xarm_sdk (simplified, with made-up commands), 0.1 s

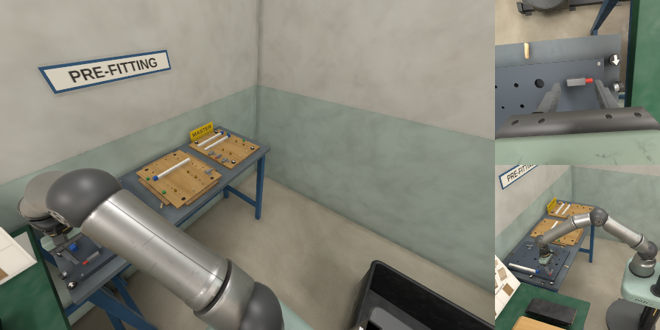R 603 191 40, -17 0 -99, -1 100 0, 59. Base. Camera -13 84 674, 49 -60 -63, -78 -63 0
arm.set_servo_cartesian([602.8, 191.2, 40.3, -179.9, -9.8, -179.7])
arm.set_gripper_position(455)
base.move(0.0, 0.0, 0.0)

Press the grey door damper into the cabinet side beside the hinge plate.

arm.set_servo_cartesian([600.5, 195.7, 36.2, -180.0, -10.0, -179.7])
